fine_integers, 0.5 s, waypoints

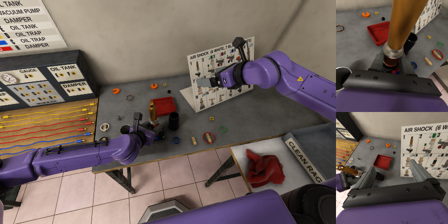R 517 -266 288, 71 34 -62, 43 -90 0, 94. L 475 -33 93, 66 -53 -53, -63 -78 0, 41. Base. Camera 122 -16 651, 59 -13 -80, -22 -98 0
51702,-26609,28827,-25982,-5785,-12666,9400,47471,-3313,9340,23567,-8284,13036,4145,0,0,0

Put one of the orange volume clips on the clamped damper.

51716,-26670,28785,-25982,-5783,-12664,9400,47861,-3401,9140,23579,-8263,13037,5543,11,0,5
